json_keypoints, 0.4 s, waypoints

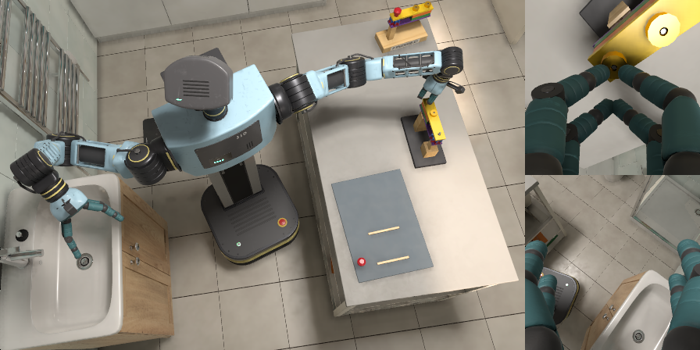R 218 -407 1332, 66 16 -73, 34 -93 10, 112, tips 19 -66 131, 19 66 131, -19 66 131, -19 -66 131. L 139 723 979, -7 -4 -100, 53 -85 0, 7, tips 19 13 131, 19 -10 132, -19 -5 131, -19 6 130. Base. Camera 668 -76 2379, -35 10 -93, 44 90 -7
{"right": {"points": [138.7, -426.1, 1419.4, 195.8, -345.2, 1324.9, 240.6, -468.3, 1338.4], "thumb": [18.6, -65.8, 131.2], "index": [18.6, 65.7, 131.2], "middle": [-18.6, 65.7, 131.2], "ring": [-18.6, -65.7, 131.2]}, "left": {"points": [147.7, 728.3, 1098.3, 146.0, 712.2, 978.6, 131.9, 734.8, 978.8], "thumb": [18.9, 12.6, 130.9], "index": [18.6, -10.3, 131.8], "middle": [-18.6, -4.5, 130.6], "ring": [-18.6, 6.1, 130.3]}, "base": [0.0, 0.0, 0.000]}

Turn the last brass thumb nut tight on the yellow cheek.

{"right": {"points": [139.6, -425.3, 1419.8, 196.6, -344.4, 1325.3, 241.4, -467.5, 1338.6]}, "left": {"points": [146.9, 736.1, 1096.3, 134.0, 730.3, 976.7, 141.7, 748.8, 976.7], "thumb": [18.9, -0.2, 125.1], "index": [18.6, 10.8, 121.0], "middle": [-18.6, 13.1, 120.8], "ring": [-18.6, -10.8, 120.7]}}
